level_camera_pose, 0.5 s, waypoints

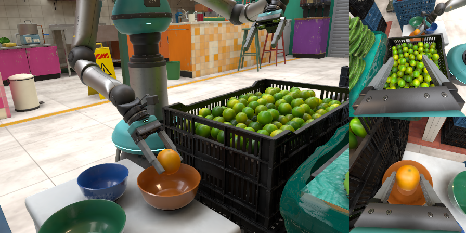R -30 337 631, 54 70 -46, -65 0 -76, 62. L 269 64 883, -45 64 -63, -75 12 65, 80. Camera 783, -1 31 95, 100 5 0
R492584408554570454435500424062 L567516471455564437425512565080

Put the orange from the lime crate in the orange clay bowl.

R493602407555570454435500424060
